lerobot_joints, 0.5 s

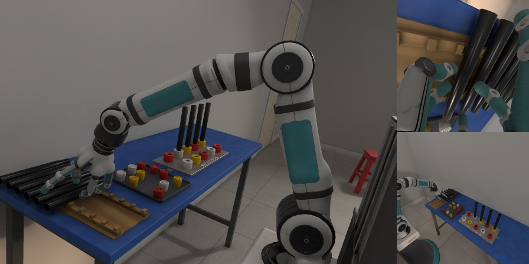R joints -14 13 109 -11 33 57, 632 122 60, 42 0 -91, 75 -57 34, 76, tips 0 -27 147, 97 -32 140, 15 22 146, -50 68 147, -25 -9 147. Torso joints 424. Base. Camera 46 652 475, 42 -87 -26, -87 -47 17
{"j1.pos": -14.5, "j2.pos": 13.3, "j3.pos": 109.5, "j4.pos": -10.7, "j5.pos": 33.4, "j6.pos": 56.9, "grip.pos": 48, "thumb_x.pos": 0.0, "thumb_y.pos": -26.6, "thumb_z.pos": 146.9, "index_x.pos": 97.4, "index_y.pos": -31.8, "index_z.pos": 139.7, "middle_x.pos": 15.4, "middle_y.pos": 21.5, "middle_z.pos": 146.3, "ring_x.pos": -49.6, "ring_y.pos": 68.1, "ring_z.pos": 146.8, "little_x.pos": -25.0, "little_y.pos": -8.5, "little_z.pos": 146.5, "t1.pos": 423.7, "forward.pos": 0.0, "left.pos": 0.0, "turn_left.pos": 0.0}

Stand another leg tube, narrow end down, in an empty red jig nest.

{"j1.pos": -14.0, "j2.pos": 17.0, "j3.pos": 108.8, "j4.pos": -11.3, "j5.pos": 30.2, "j6.pos": 57.4, "grip.pos": 48, "thumb_x.pos": 0.0, "thumb_y.pos": -26.6, "thumb_z.pos": 146.9, "index_x.pos": 97.5, "index_y.pos": -31.9, "index_z.pos": 139.7, "middle_x.pos": 15.4, "middle_y.pos": 21.6, "middle_z.pos": 146.3, "ring_x.pos": -49.6, "ring_y.pos": 68.2, "ring_z.pos": 146.7, "little_x.pos": -25.0, "little_y.pos": -8.4, "little_z.pos": 146.6, "t1.pos": 423.8, "forward.pos": 0.2, "left.pos": 0.0, "turn_left.pos": 0.0}
